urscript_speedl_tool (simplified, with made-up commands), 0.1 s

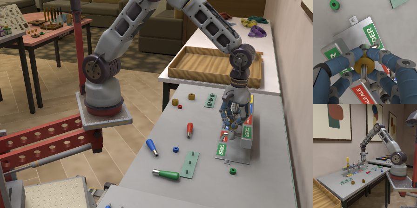R 296 566 995, 1 100 0, -74 1 68, 4, tips 20 -10 145, 18 10 145, -18 8 145, -18 -10 145. Base. Camera 700, 1 45 89, 100 -2 0

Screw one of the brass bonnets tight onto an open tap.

speedl(in_tool([0.000, 0.000, 0.000, 0.00, 0.00, 0.00]), a=5)
rq_move(255)
set_thumb([0.000, 0.000, 0.000])
set_index([0.000, 0.000, 0.000])
set_middle([0.000, 0.000, 0.000])
set_ring([0.000, 0.000, 0.000])
set_base([0.000, 0.000, 0.00])
